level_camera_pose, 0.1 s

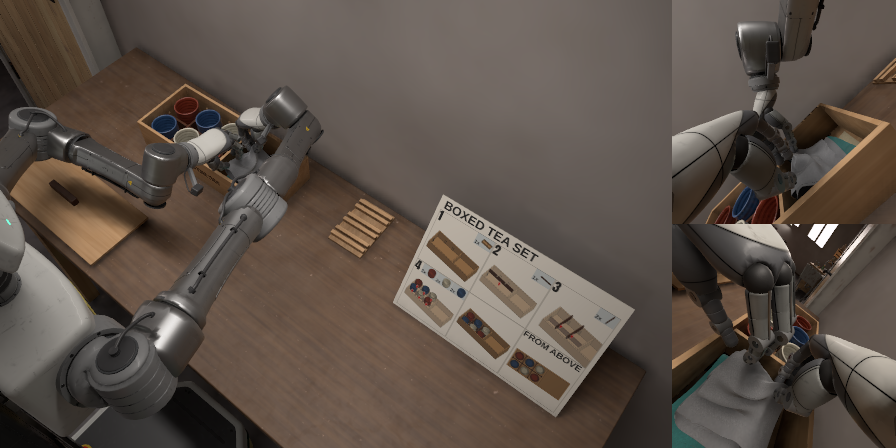R -236 1219 1074, -1 100 1, -79 -2 61, 1, tips 18 45 132, 24 63 135, 7 62 134, -11 58 132. L -287 1184 1005, 16 92 37, -66 38 -65, 19, tips 16 -33 134, 25 -68 136, 6 -68 135, -11 -69 132. Base. Camera 1300, -2 83 56, 100 2 0
R441805518499600501421498561001t500500500i500500500m500500500r500500500 L428796501516592537434538435019t500500500i500500500m500500500r500500500 B500500500

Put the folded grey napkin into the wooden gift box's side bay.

R441805519499600501421498561000t500507497i499494498m500497499 L427794500517591537435539435019r500500501
